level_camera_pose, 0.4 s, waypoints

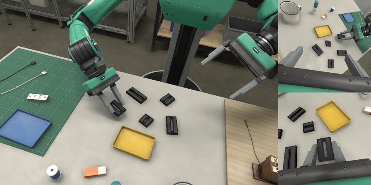R -44 519 392, 52 70 -49, -68 0 -73, 37. L 247 347 372, -70 65 -27, -56 -27 78, 110. Camera 1364, 5 75 66, 100 -7 0
R489630348552570451432500427037 L562587343430565473444473578110

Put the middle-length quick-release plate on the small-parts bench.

R488636350552570451432500427024 L562587343430565472444473578110
